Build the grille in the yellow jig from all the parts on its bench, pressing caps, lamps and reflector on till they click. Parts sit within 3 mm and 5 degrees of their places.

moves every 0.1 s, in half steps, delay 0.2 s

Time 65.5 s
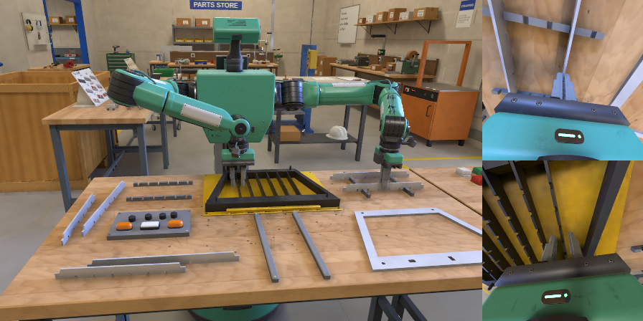C520 R497623522500600500401500488024e412534509 L630624528500600500511500401003e654552617

R447448486500502500500 L461428502
R423466477 L431448500
R405488470500502500500 L407474501
R400498467500504500500e402508538 L397490499
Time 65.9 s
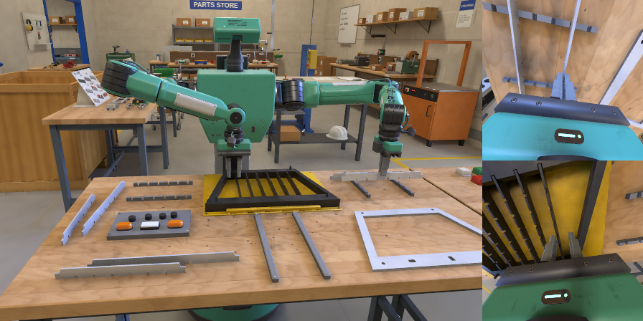C520 R492613521500600500401500489024e404529512 L626612528500600500512500401003e654551617

R400500467500504500500e405508545 L395498501
R402498468e412512548 L395498501
R399500469500502502500e412516552 L395498501
R397498469500504502500e415518556 L393498501500500502500
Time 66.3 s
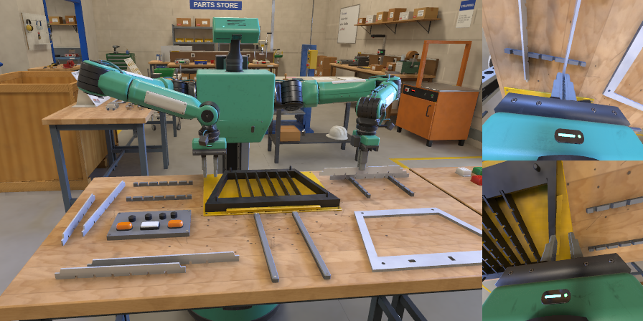C520 R471612514501600500400501491024e382530521 L605608527500600500511500401003e652546607

R397500469500504500500e423520560 L393498501
R399500469500504500500e429520560 L393498499
R401498470e437520560 L395498499e464476412
R400498467500504502500e443520558 L395498501e455480409
